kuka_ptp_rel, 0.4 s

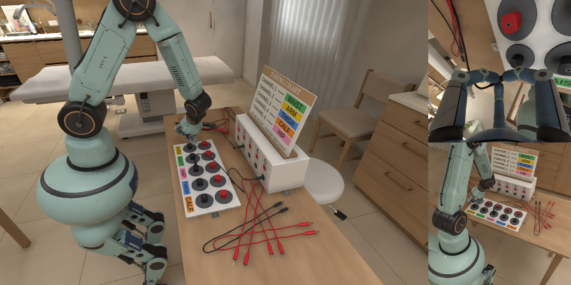R joints 0 22 131 -126 -42 -96, 304 133 75, -14 54 -83, -70 -64 -30, 11, tips 0 -9 133, 14 6 131, -14 7 132. Torso joints 272. Base. Camera 232 -704 612, 18 80 -57, 97 -24 -2

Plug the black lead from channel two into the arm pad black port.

PTP_REL {A1 -9.88, A2 -2.78, A3 0.78, A4 23.93, A5 23.91, A6 -5.79}
GRIP(0.0)
SET_thumb({thumb_x 0.0, thumb_y 0.9, thumb_z -1.7})
SET_index({index_x -0.6, index_y -0.9, index_z -0.8})
SET_middle({middle_x 0.6, middle_y -1.0, middle_z -0.9})
